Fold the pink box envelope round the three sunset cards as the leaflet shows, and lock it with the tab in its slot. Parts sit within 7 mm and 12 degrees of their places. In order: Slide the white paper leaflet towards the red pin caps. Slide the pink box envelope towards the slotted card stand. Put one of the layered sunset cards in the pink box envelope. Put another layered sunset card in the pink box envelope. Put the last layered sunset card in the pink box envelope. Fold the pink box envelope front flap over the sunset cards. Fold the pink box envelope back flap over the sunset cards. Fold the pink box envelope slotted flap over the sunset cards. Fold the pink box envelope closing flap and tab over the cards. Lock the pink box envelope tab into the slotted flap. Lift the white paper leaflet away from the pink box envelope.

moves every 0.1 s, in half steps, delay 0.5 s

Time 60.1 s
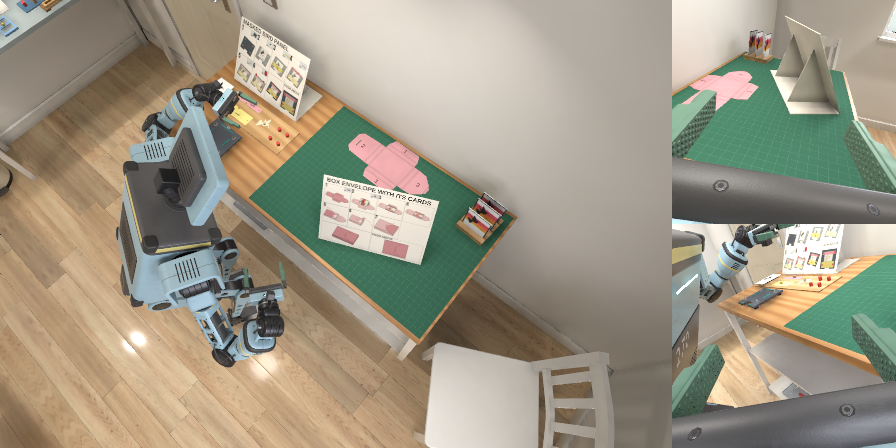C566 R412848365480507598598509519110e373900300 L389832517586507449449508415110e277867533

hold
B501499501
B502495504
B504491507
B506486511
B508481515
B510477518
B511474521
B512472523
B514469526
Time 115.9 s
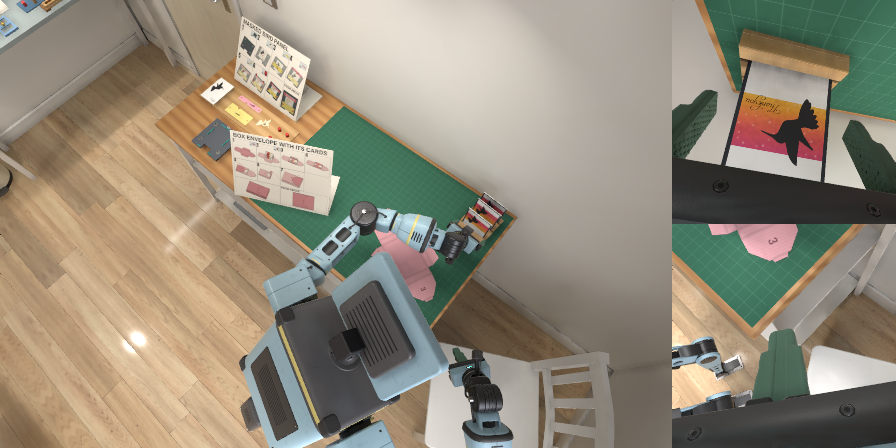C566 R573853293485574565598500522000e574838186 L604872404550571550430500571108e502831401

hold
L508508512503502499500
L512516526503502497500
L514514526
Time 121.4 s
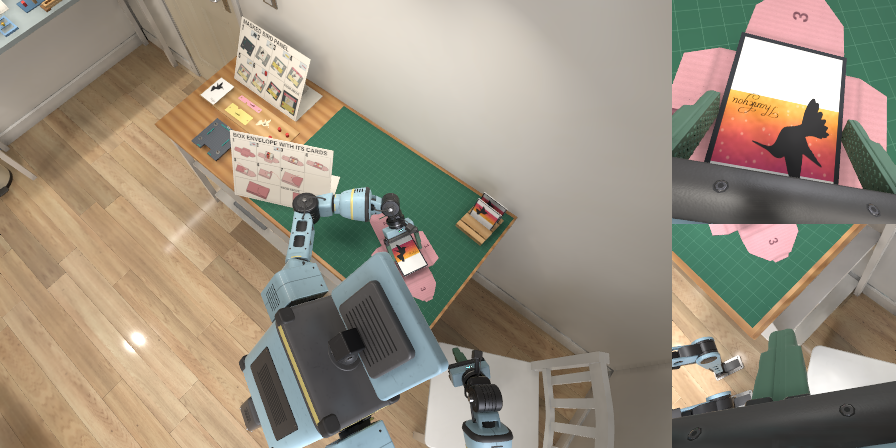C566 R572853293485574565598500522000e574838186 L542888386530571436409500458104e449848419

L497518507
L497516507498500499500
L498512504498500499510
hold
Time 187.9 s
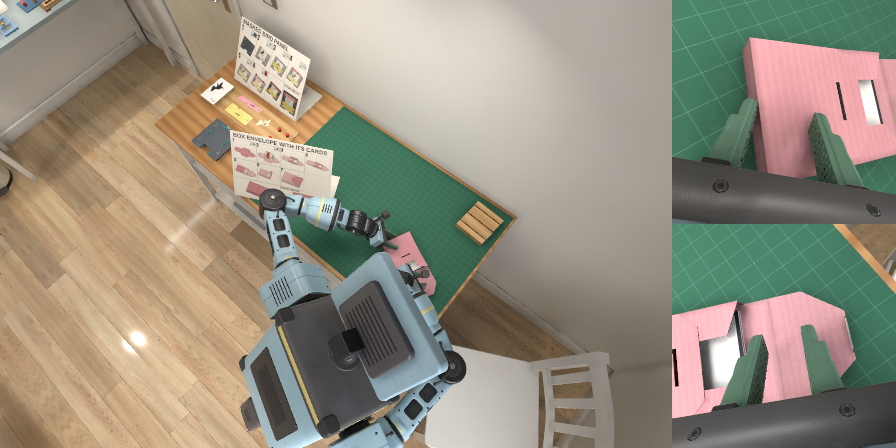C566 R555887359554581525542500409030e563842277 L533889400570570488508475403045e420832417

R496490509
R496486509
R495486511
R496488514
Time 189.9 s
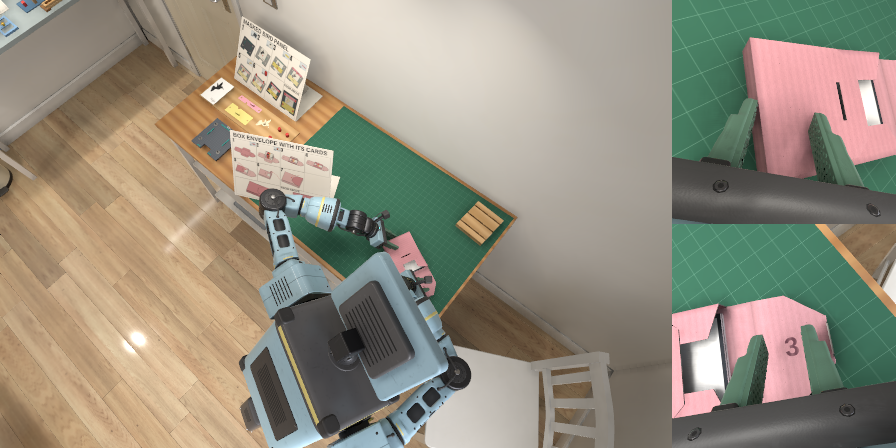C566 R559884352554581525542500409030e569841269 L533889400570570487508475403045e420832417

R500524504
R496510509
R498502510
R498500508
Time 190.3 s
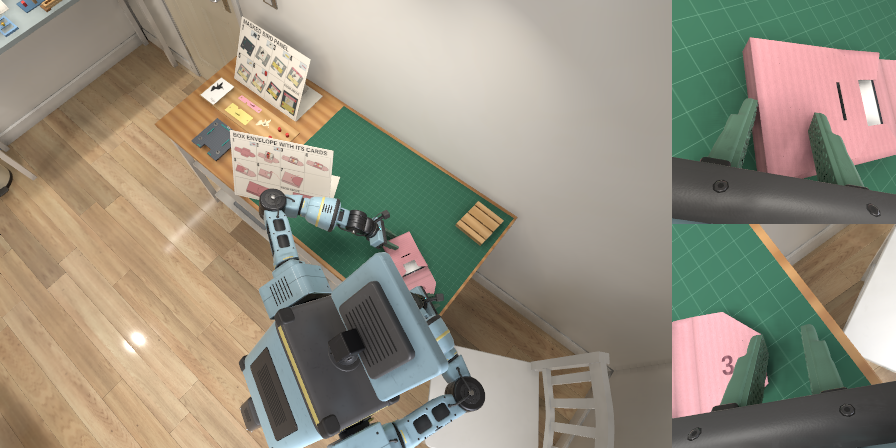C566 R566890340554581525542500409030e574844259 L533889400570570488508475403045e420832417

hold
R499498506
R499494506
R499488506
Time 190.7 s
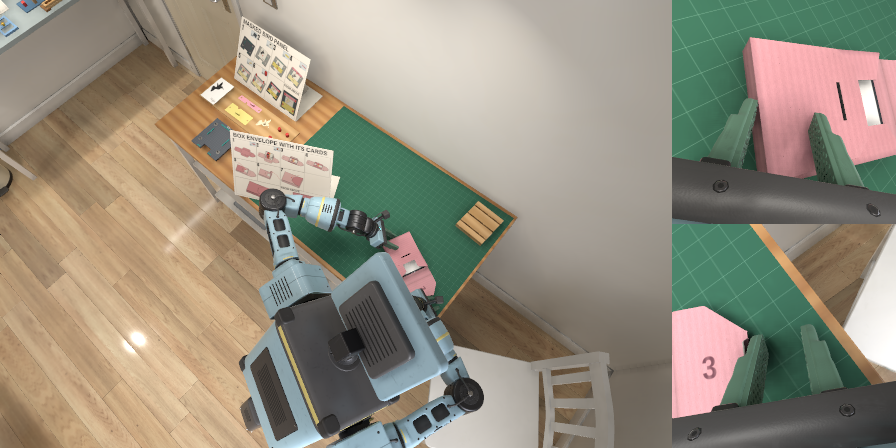C566 R566894341553581525542500409030e573846260 L533889400570570488508475403045e420832417

R496476509
R493464515
R490460522
R487460527e494470523
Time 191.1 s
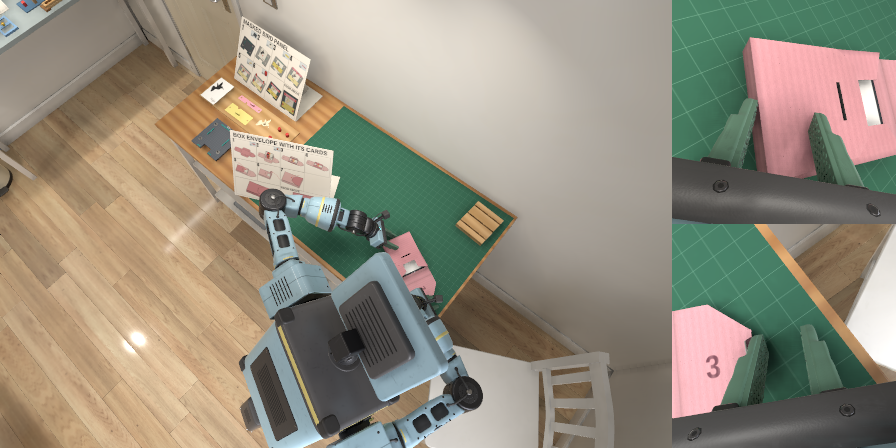C566 R565894341554581524542499409029e573846261 L533889400570570488508475403045e420832417

R485462533e488472532
R482464540
R476470553
R472480562
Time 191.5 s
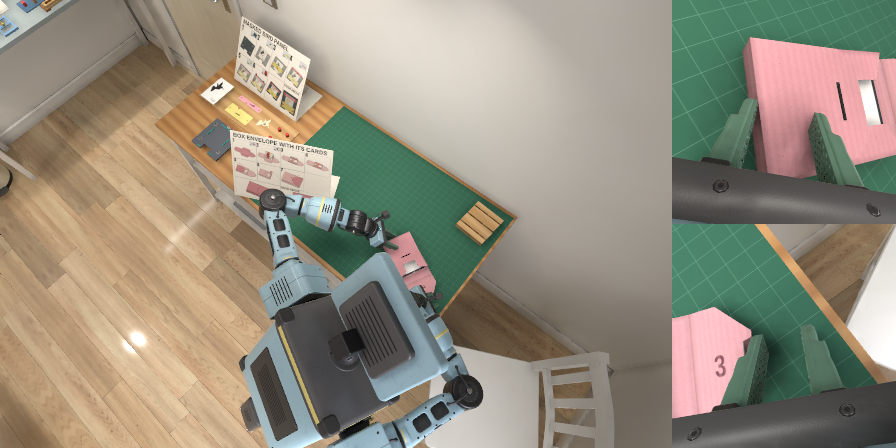C566 R565887343553581524542500409030e572842263 L533889400570570488508475403045e420832417

R472492562
R475500550
R485502528
R495502511
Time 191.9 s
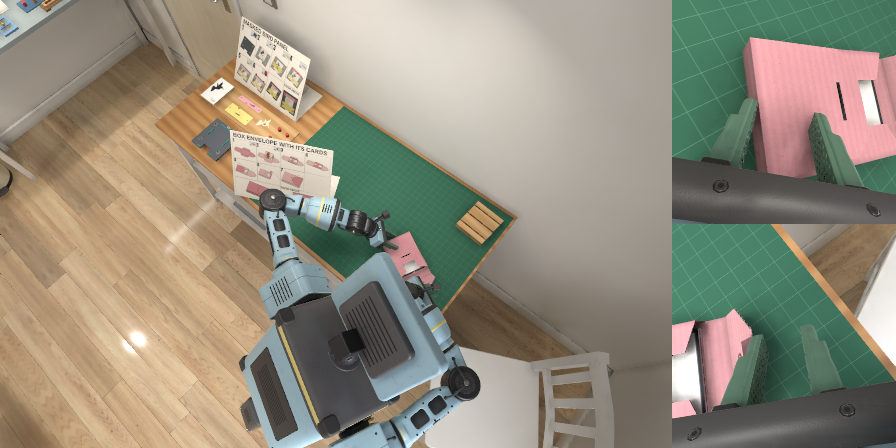C566 R561879351553581524542500409030e568837272 L533889400570570488508475403045e420832417

hold
hold
hold
R501526489
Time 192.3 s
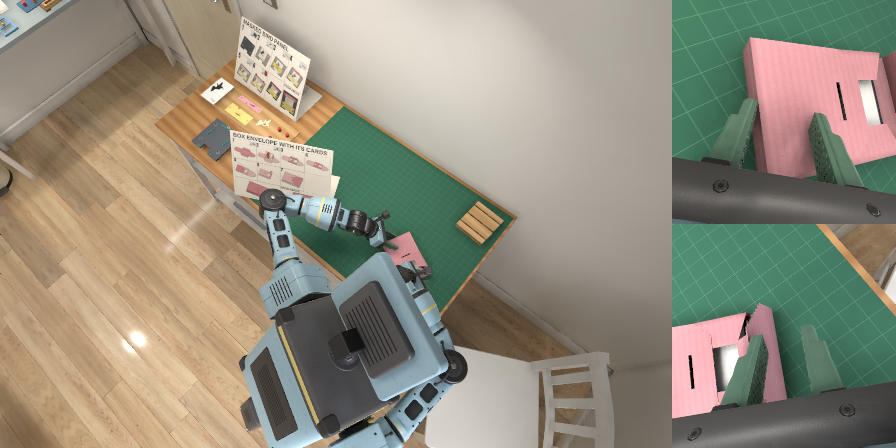C566 R555877363553581524542499409030e560836281 L533889400570570487508475403045e420832417

R500550480
R502560477
R502558477
R502550486
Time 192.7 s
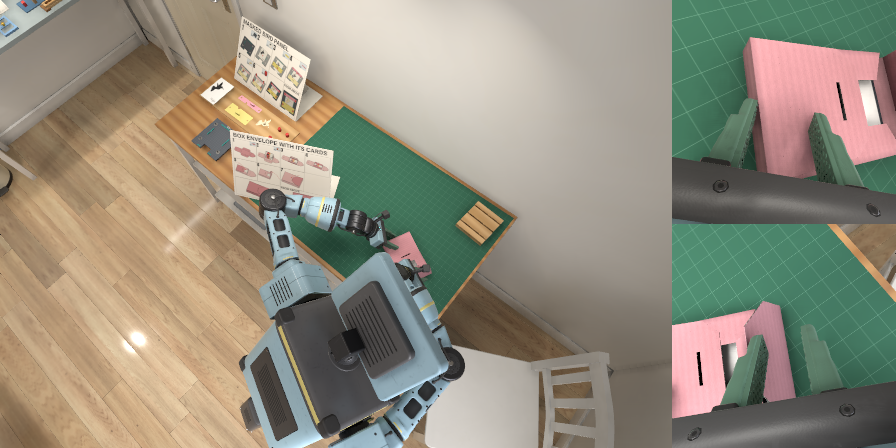C566 R555877363553581525542500409030e560836281 L533889400570570488508475403045e420832417

R500540496
R500522504500500500500
R498508508
R498496510
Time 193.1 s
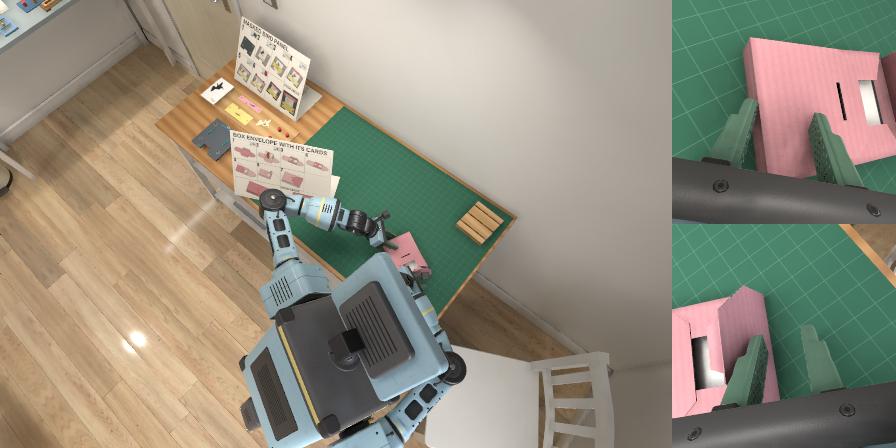C566 R555889358553581525542500409030e563843277 L533889400570570487508475403045e420832417

R495488511
R493484515
R493484516
R491488520
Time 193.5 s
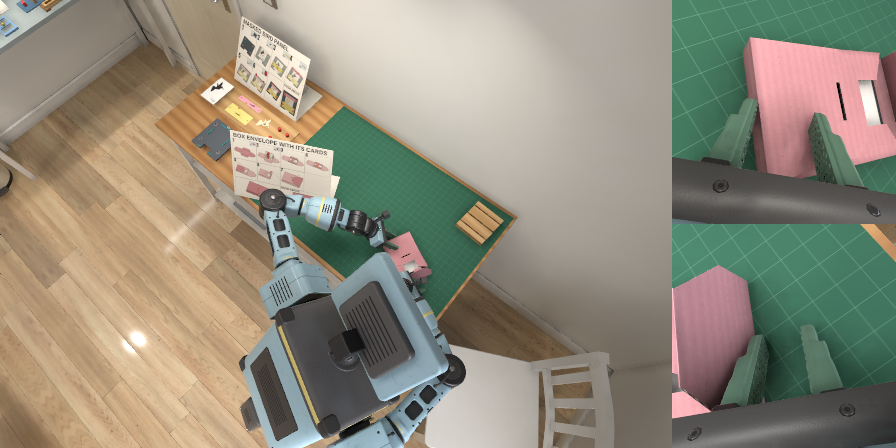C566 R555894358554581525542500409029e562845277 L533889400570570488508475403045e420832417

R490492522
R489496524
R489502524
R495504515
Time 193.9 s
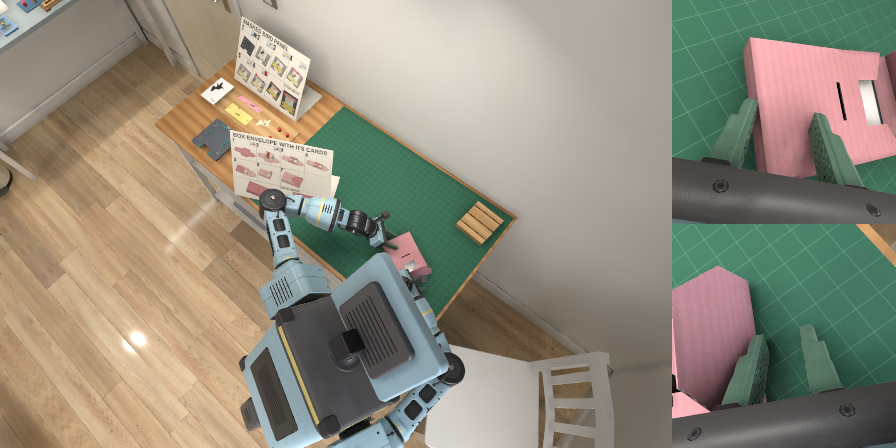C566 R554891359554581524542499409029e561844278 L533889400570571488508476403045e420832417

hold
hold
hold
hold
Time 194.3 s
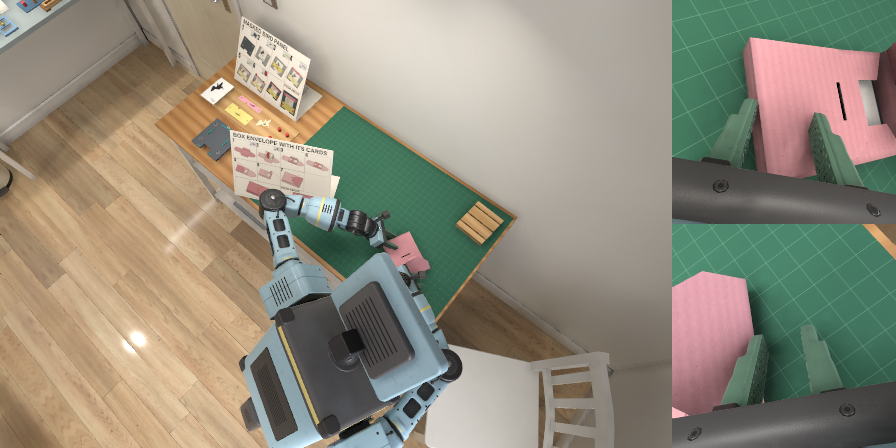C566 R552889363553581525542500409030e559843281 L533889400570570488508475403045e420832417

R503492499502500501500
R503484497504500502500
R501482498505500503500
R500484500509500504500
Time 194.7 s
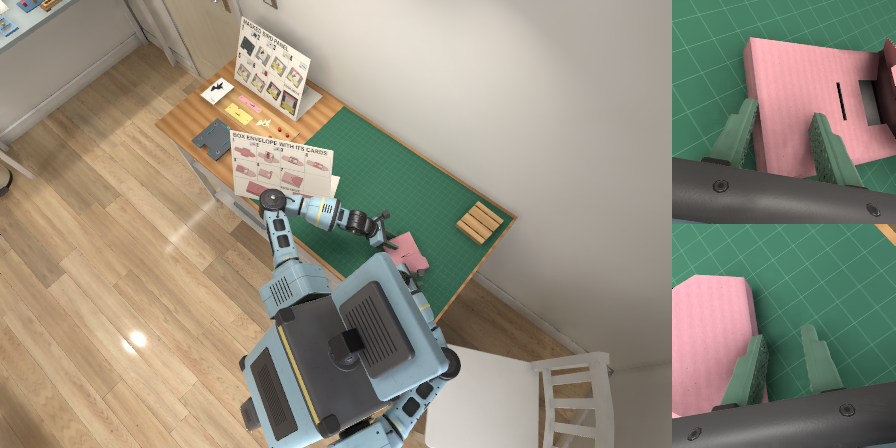C566 R552890363553581525542500409030e559843281 L533889400570570488508475403045e420832417

R502492505512500508500
R501498512517498512505
R503502517521498516500
R502502519526498521513
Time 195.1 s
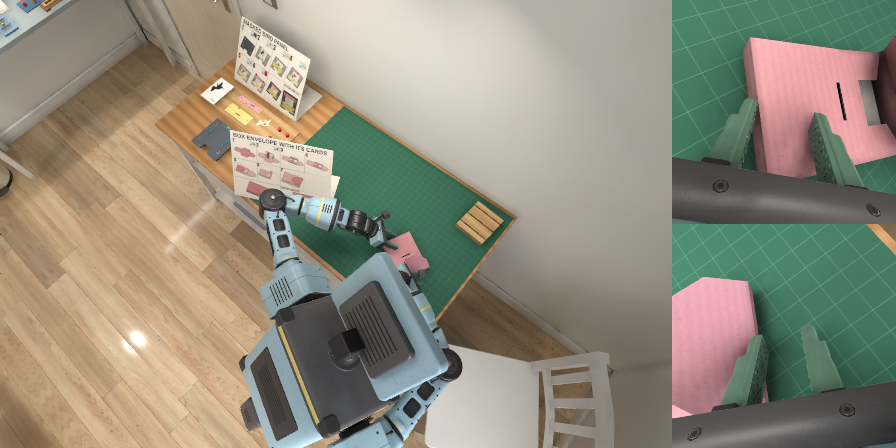C566 R552887363552581527542503409030e560842280 L533889400570570488508475403045e420832417

R499506526527498519500
R497510531527498517508
R495512531522498514500
R495512524516500509503
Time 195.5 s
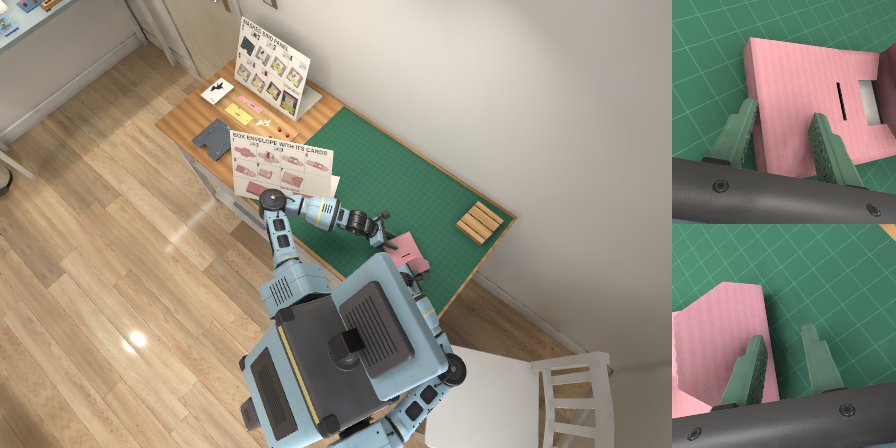C566 R552885365545581537542517411035e563844276 L533889400570570488508475403045e420832417

R496508518505500503500
R495502511496500498500
R496500509493500497500e492482518
R498500510491500496500
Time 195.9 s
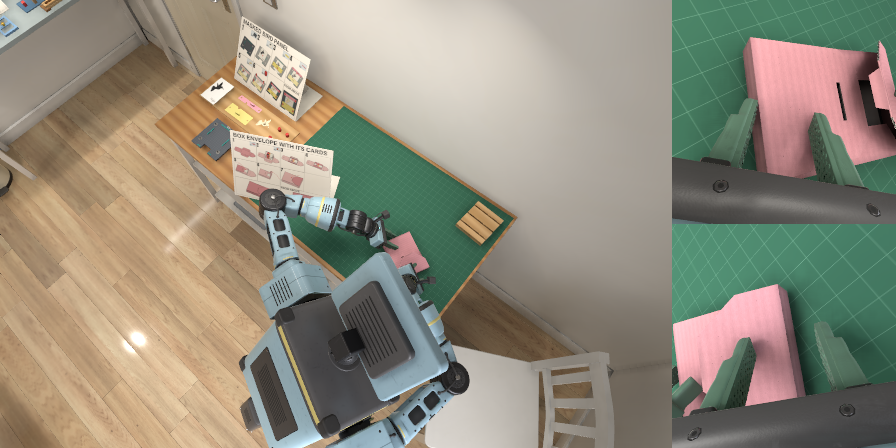C566 R552887370534578553539539417052e565851271 L533889400570570488508475403045e420832417

R498500510491500496500
R496500509493500497497
R498500508
hold
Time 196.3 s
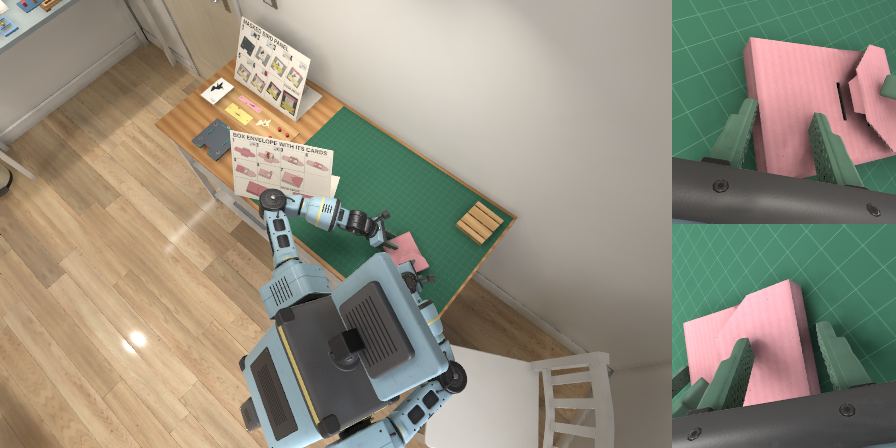C566 R551888373534578553539540417055e563850274 L533889400570570488508475403045e420832417

hold
R500502500498500499497
hold
hold
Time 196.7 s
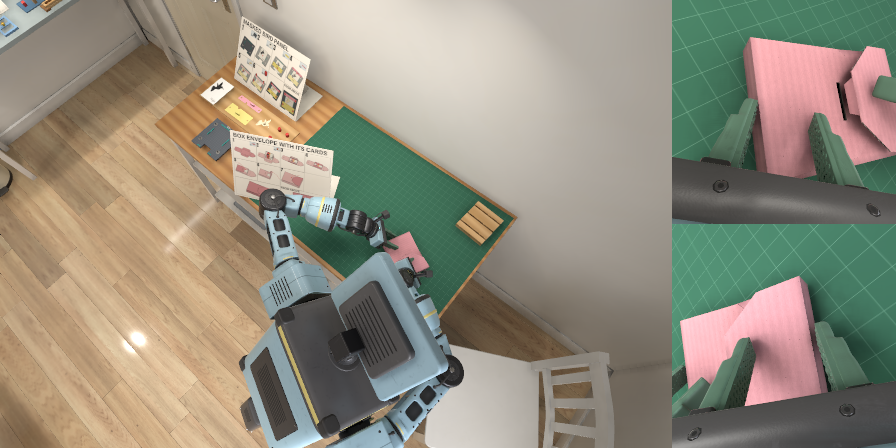C566 R550888375536579549540535415052e561848277 L533889400570570488508475403045e420832417

hold
R501502503496500500500
R501502503492500498500
R502502501491500496500
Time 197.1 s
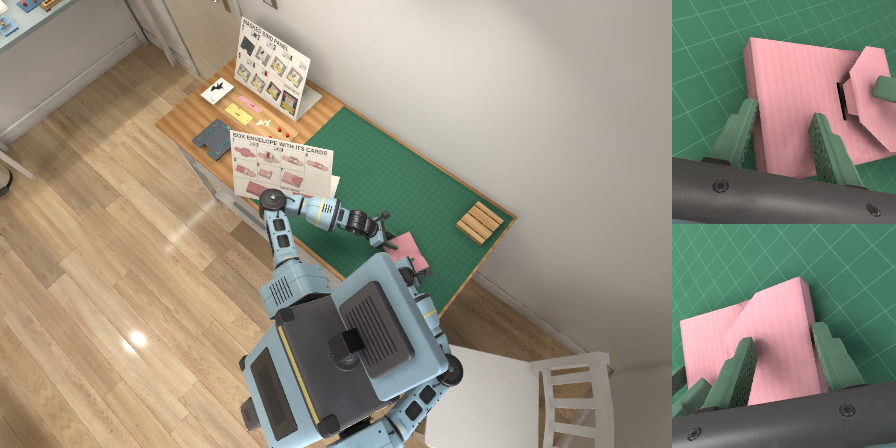C566 R550888375536580548540534415049e560848278 L533889400570570487508475403045e420832417

R502504501492500494500
hold
hold
hold
hold
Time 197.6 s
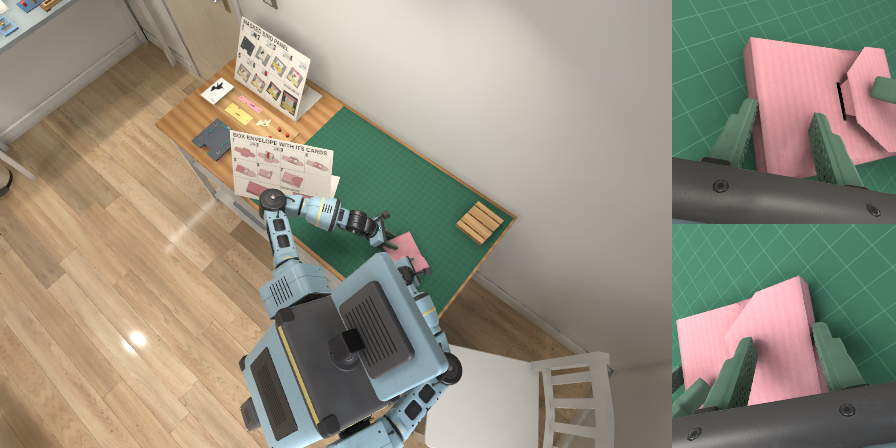C566 R550888375537581545540530414049e559847279 L533889400570570487508475403045e420832417

R502500501505500504500
R503498499508500506500
R503500499507500503500
R503502499502500501500
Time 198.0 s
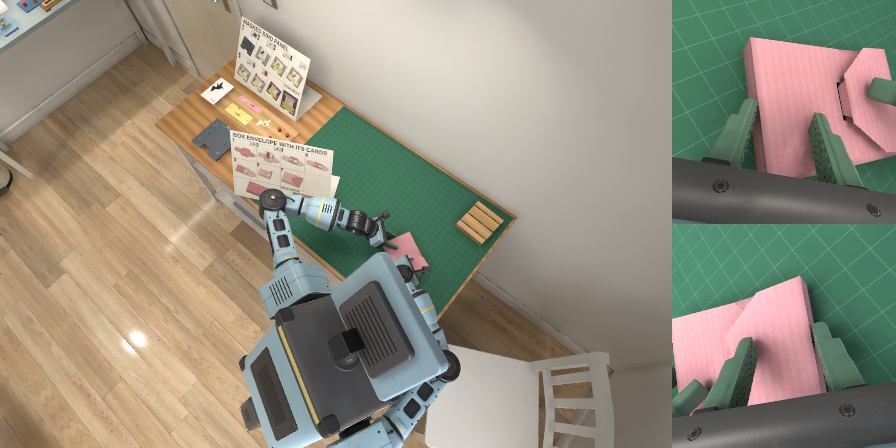C566 R550888375539581543541527413049e558846280 L533889400570570487508475403045e420832417

R502502501495500497500
R501502503489500495500
hold
R499502502496500498500
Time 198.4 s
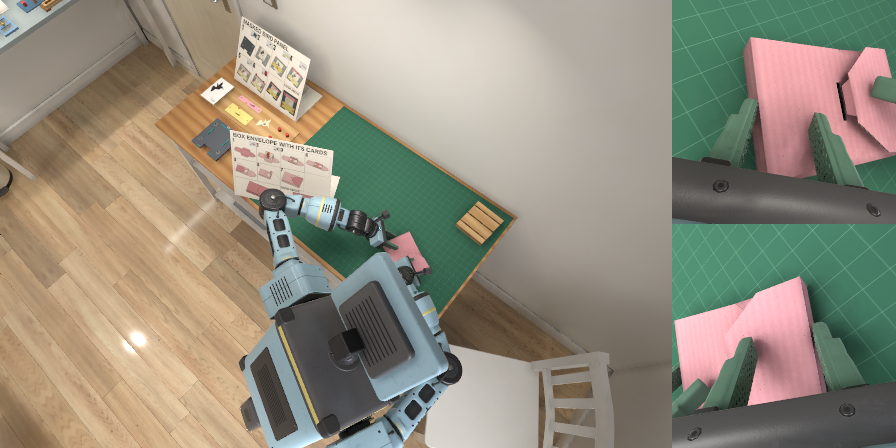C566 R550888375537580547540532414049e560847278 L533889399570570487508475403045e420832417

hold
hold
R502500501505500503500
R502500501511500505500
